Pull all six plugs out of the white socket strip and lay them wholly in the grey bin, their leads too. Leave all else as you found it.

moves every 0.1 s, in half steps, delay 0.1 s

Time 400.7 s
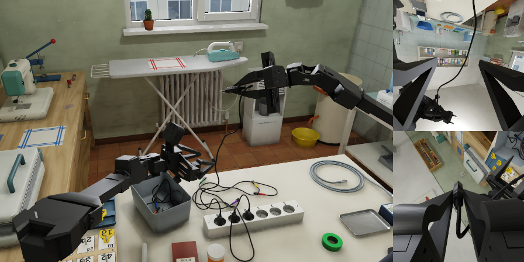C529 R526576446409525533505586448013 L510631439581518556443499582064

hold
hold
hold
L502484495503502497500
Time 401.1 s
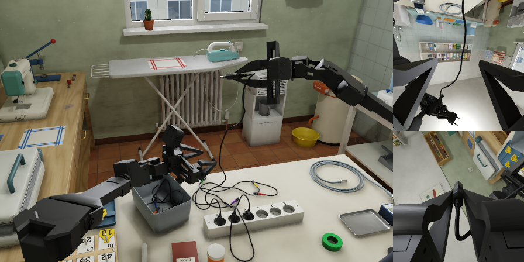C529 R526572445408519533501587451013 L510630439581514557443498582064

hold
hold
hold
L501484497
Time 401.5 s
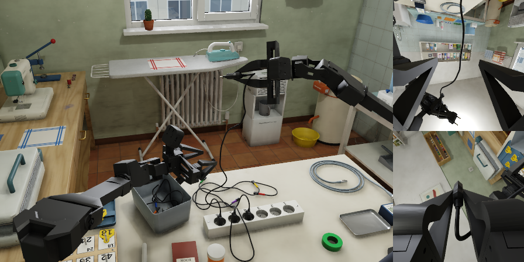C529 R526571445408519533501587451013 L510630438582513556444498583064

hold
hold
hold
hold
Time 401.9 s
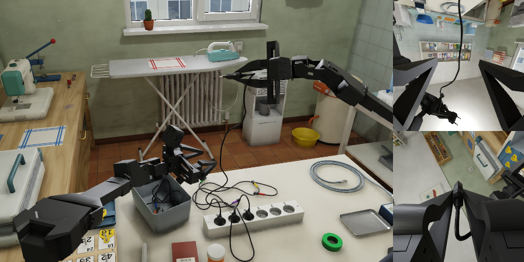C529 R526571445408519533501587451013 L510630438582513556444498583064

L511498515
L525510535504504498493
L548520557
L567518566503506497492
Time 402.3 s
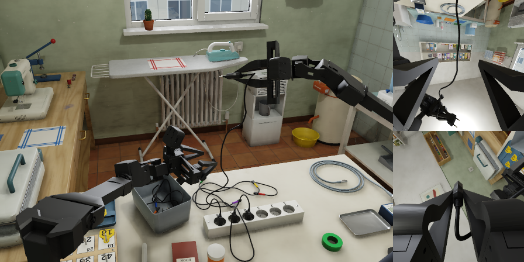C529 R526571445408519533501587451013 L512633441582514556444499583057

L576508560
L571500549503502497460
L550488532505500498460
L526482519505500498460
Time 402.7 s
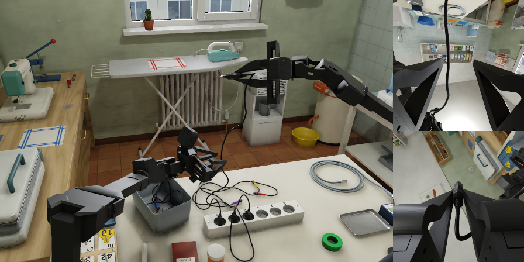C529 R526571445408519533501587451013 L523638450583514554446499584037

hold
hold
hold
hold
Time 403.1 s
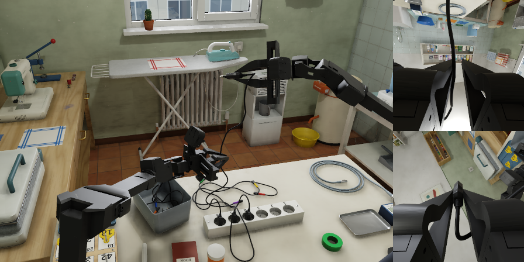C529 R526571445408519533501587451013 L525638451583514554446499584001

hold
hold
hold
R519480498490504511500 L489466505504498498500
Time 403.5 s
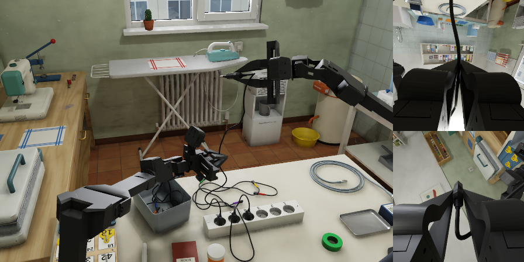C529 R526571445408519533500587451013 L525638451583514554446499584000

R528494505474508514500 L476450509504496498500
R548516513448516521500 L453426513502492499500
R571526525429524528500 L434398515504488500500
R589538536411534536500 L424368513509486500500
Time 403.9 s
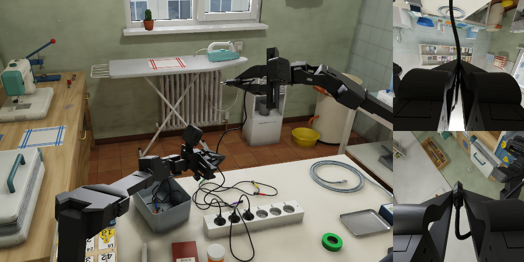C529 R528578447409522535491572431013 L520637453582517555444502583000

R596554542401540539500 L427352509512484501500
R584566539395544539500 L439344506513486500500
R563576533393544536500 L451336503513486499500
R529586520390544528500 L462330498513488499500
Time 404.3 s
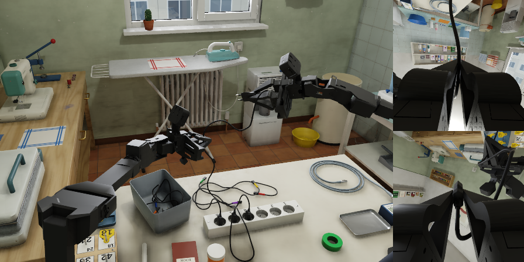C529 R540593454414529541462516409013 L510621455577518561438502578000

R498594510390542519500 L470326492513488500500
R466600498392542510500 L479324488515488500500
R433616493399540500500 L486324484515488500500
R406606486414534495500 L492322482515488500500
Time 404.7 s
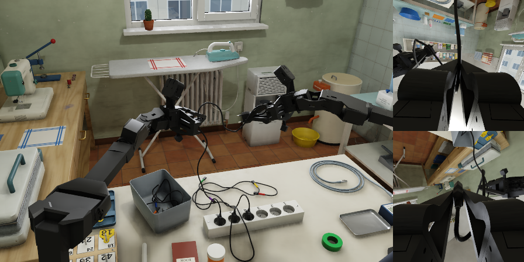C529 R537611456421549538441459431013 L507601457573518567432503573000

R385594480436524490500 L498322477515490500500
R377586481457512487500 L498332477515492500500
R377574481472504486500 L498352481513492500500
R394556485482500489500 L498388490
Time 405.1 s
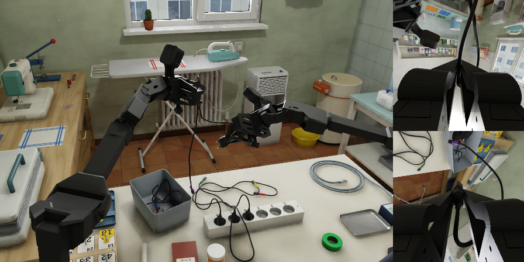C529 R518630454430566528430446453013 L506578455569514571428501570000

R417534487489498494532 L499416494507494501500
R451508489495498498500 L499442494
R477486493
R497470493
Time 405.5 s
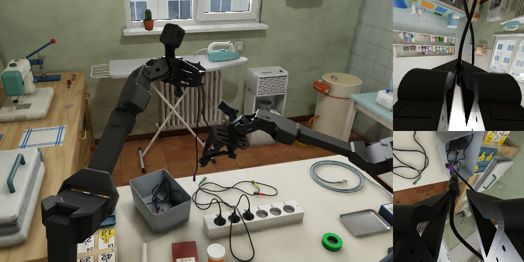C529 R508637452434571524427447456034 L506570455567514573426500568000

R507464492 L500478491507500501500
R519464489501500502500 L496476491512500508500
R532466483499500498500 L491474491524500518500
R551460477498500495500 L481468491542500538500
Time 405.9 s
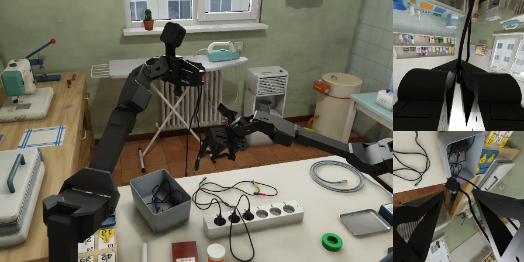C529 R510640452436574523426449457045 L506570455566515574426494567000

R568462471493500490497 L470460492558498559500
R581478470488502479500 L452450491571494579500
R587496469482504471500 L438436489582492592500
R587516474477508464500 L425416486589490602500
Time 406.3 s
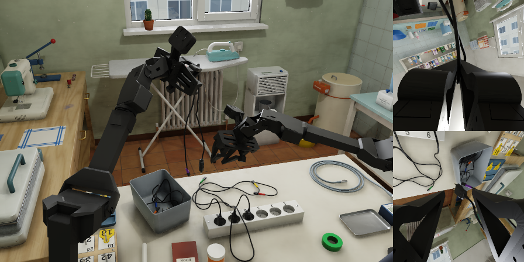C529 R520642447447583518419457460042 L502571458560517578440445558000

R583526480474510461495 L418402480591490608500
R580532483473512460500 L418404478588490611500
R575540486474512457500 L417414476581490615500
R568554486474512457500 L418428478574488618500
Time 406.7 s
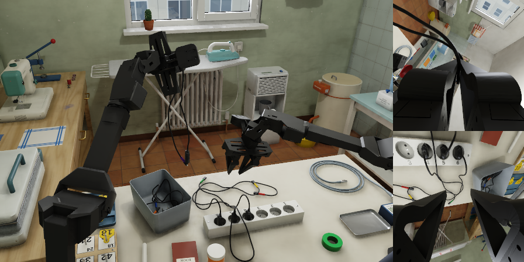C529 R533650444470595507408473471037 L491564459547515587492403521000

R560564486477512460497 L416438479566488620500
R549564487481510467500 L418444480560488622500
R541570488486510474500 L424454482554488623500
R529570491489506481500 L433460482549490616500
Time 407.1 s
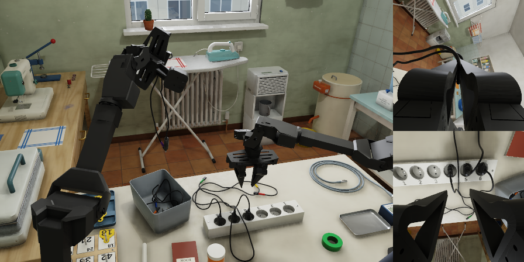C529 R541662441490599497403490478034 L479561460532515594559420492000

R519566494492504488500 L443460482540492603500
R510552498 L455460479531494578500
R502538499 L466460478524494553500
R501520502500502500500 L477462478517496527500
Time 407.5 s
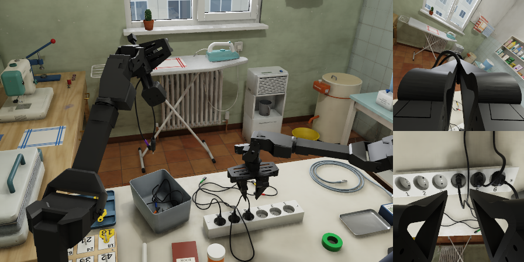C529 R544672440497600493402495480034 L473561460523514596591461484000

R499508503
hold
hold
hold
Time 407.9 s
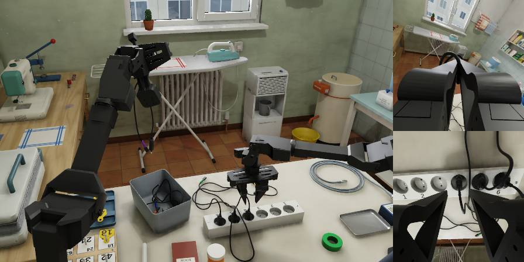C529 R544674440497600493402496480034 L472561461521514597593466484000

hold
hold
hold
hold
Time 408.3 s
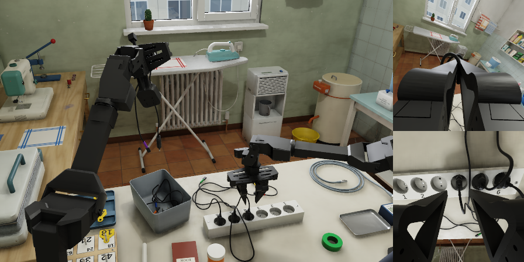C529 R544674440497600493402496480034 L472561460521514597593466484000

hold
hold
L491460476
R499502503 L491472476503500501500
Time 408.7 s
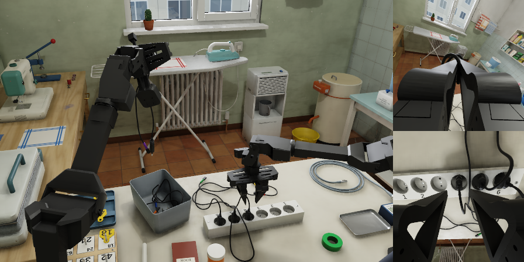C529 R544674440497600493402496480034 L472561460521514597593466484000

R497524503 L492500477493500503500
R497546503 L493538479477500506500
R496562502 L494582481460498509500
R496562502 L494618481445498514500
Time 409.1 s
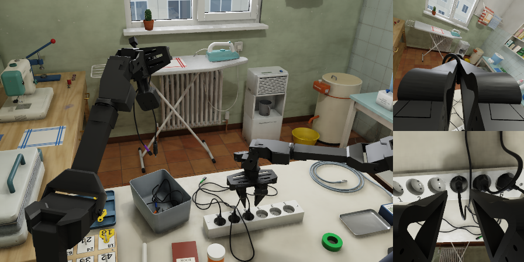C529 R543681440497600493402496481034 L472569460521526594594468488000

R495552502 L493642485436498514500
R495534502501500502466 L497658493432500514500
R496516502 L497666499429498513500
L495662498430492506500
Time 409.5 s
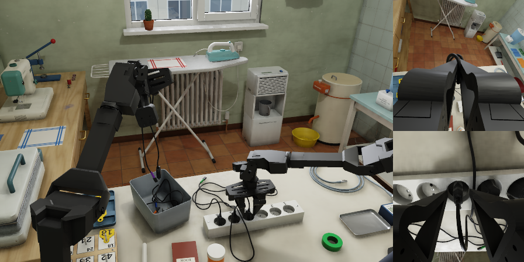C529 R543689440497600493402496481025 L471595459516561577596474500000

L493656494433480498500
L493656490435466488500
L493656490437452483500
L495652489440436479500
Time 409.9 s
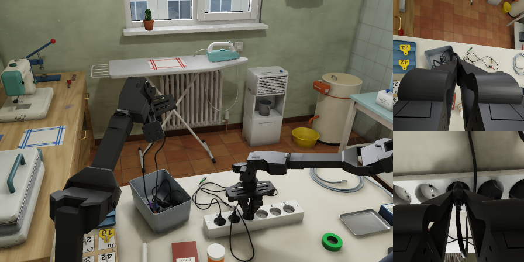C529 R543689440498600493402496481013 L471622458510585551593473525000

L493650490440416475500
L495632489445398472500
L495608489454382472500
L499584487463372477500
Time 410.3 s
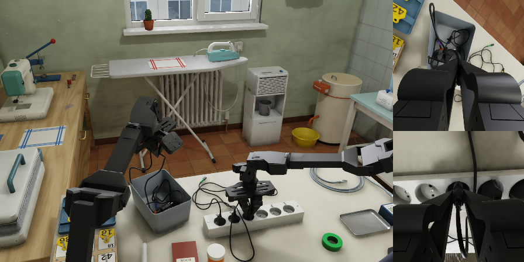C529 R543689440498600493402496481013 L471647456504597524560479577000

L501574484468366482500
L506566484472364486500
L514554487478364490500
L521542493485362491500
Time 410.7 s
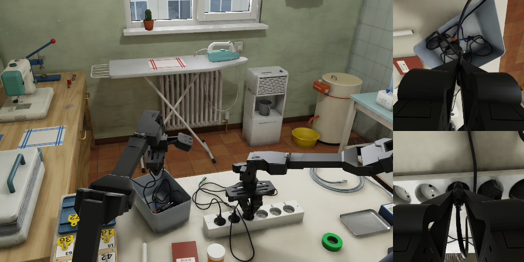C529 R543689440498600493402496481013 L471661454501600507483494598000

L524534500491362495500
L525530506498362495500
L521528512500362496500
L518526520506362493500
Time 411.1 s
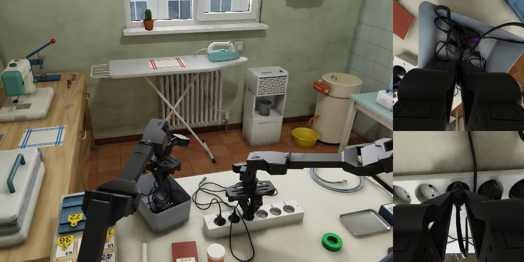C529 R543689440498600493402496481013 L474669453500600501416499555000

L513528529509362491500
L509524540513362490500
L503524545514362487500
L495522546515362484500
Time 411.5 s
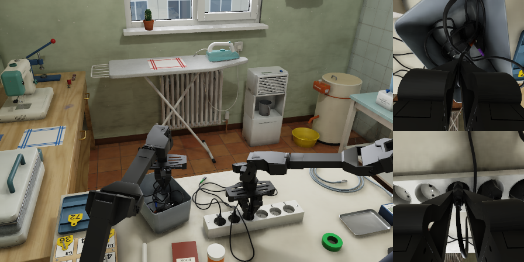C529 R543689440498600493402496481013 L475675458501600505403502477000

L487514548515360484500
L478514543511360482500
L471516537507360481500
L470514531505360482500
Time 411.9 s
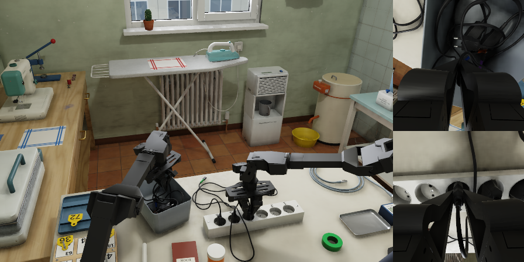C529 R543689440498600493402496481013 L473681463502599511451511413000

L469514523502360481500
L470514516499360483500
L473514508495362485500
L475520498491366489500
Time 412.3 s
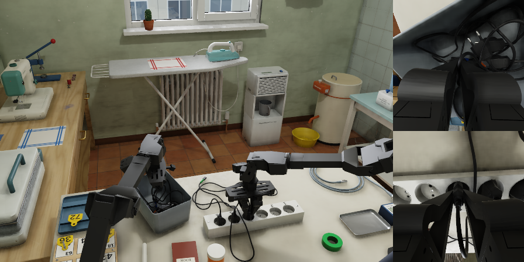C529 R543689440498600493402496481013 L468685466502599511531510405000

L478514495491380491500
L484506494493400494500
L487500495496424495500
L491498495497450497500
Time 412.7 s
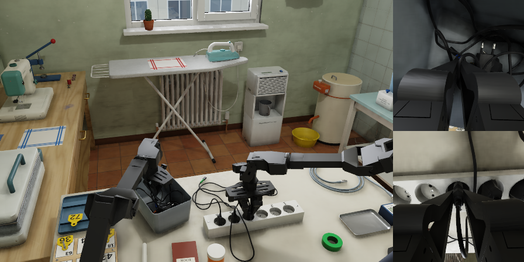C529 R543689440498600493402496481013 L466689464501600506581503442000

L495494498497472499500
hold
hold
hold
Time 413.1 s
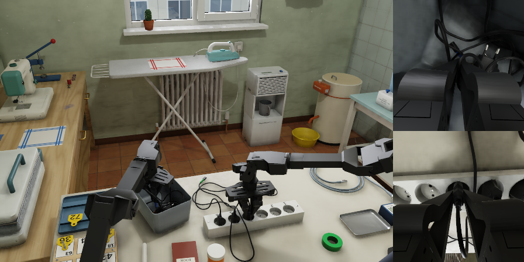C529 R543689440498600493402496481013 L465691463500600503587501451000

hold
R493476503502500505500 L499482507506500499520
R487460506503500507500 L499480507
R487450506504500509500 L502468504506510499500
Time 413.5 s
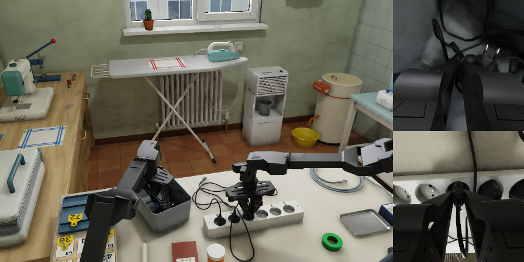C529 R543689440498600493402496481013 L465691463500600503587501451012

R487442506 L504448500508524498500
R487434506505500511500 L511420495511546499500
R487428506 L517386490515562500500
R487420506 L526352486521580502500
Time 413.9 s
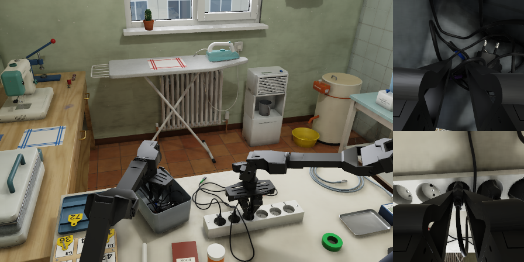C529 R543688440498600493402497481013 L465688462500600503575502434020

R487412506 L533338481523592503500
R489406505 L539342475527602501503
R491396504 L540356473530606499507
R499380503 L540372473536606497500
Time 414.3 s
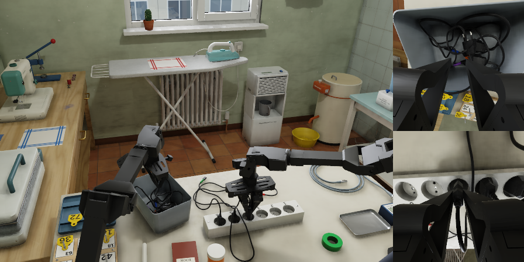C529 R543682440498600493402496481013 L471669459504599511528510405027

R506366499505496511500 L541384475541606494503
R506346499507480516500 L542394476543604493500
R501334502513456525500 L544400476546604494504
R489338505524424533500 L543402474549602497500
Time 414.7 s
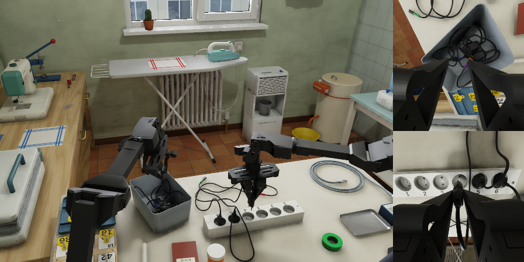C529 R544667440495600494405494471013 L476658455517596523469528409034

R479350507532400540500 L542402472555602499504
R470360507541382543500 L541402470557600500500
R465362505550376543500 L541404470561598503504
R465358505559376543500 L539406469563594504500
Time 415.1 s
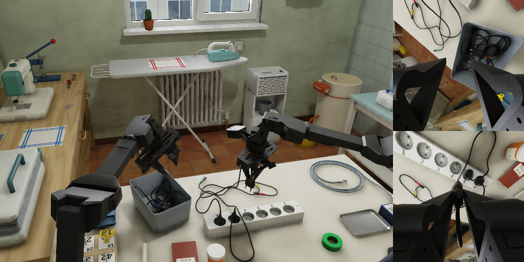C529 R541651442479598502442490419013 L483648451533588533425546452042

R465352505566378543500 L540408471566592505505
R467334504575386545500 L541412470572586504500
R467316504582398549500 L548418469580578501506
R468292502585418556500 L554424469591570496500
